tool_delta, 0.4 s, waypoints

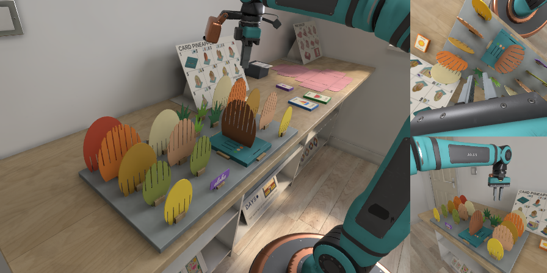R 150 244 869, 0 100 -1, 10 -1 -99, 20. Camera 520, 3 53 84, 100 -6 0

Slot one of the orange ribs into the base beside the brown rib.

R517411526500500441500
